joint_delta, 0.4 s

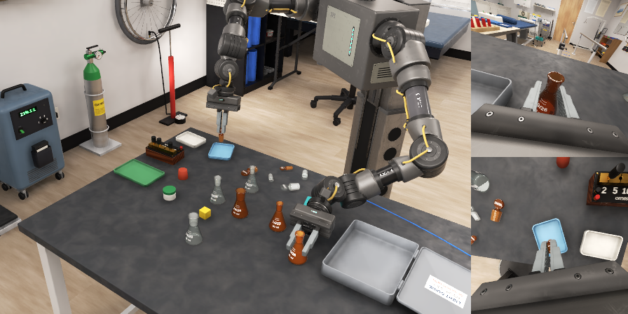R joints 99 -4 -120 74 -49 10 -62, 592 47 95, 15 21 -97, 82 -57 0, 5. L joints 14 54 -43 85 41 -46 -122, 583 635 46, 74 62 -26, 64 -76 0, 32. Torso joints 734. Camera 1059 1410 831, -31 -80 -51, -94 34 3

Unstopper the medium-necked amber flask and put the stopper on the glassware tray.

R500500500500500500500495 L500500500499499501501532
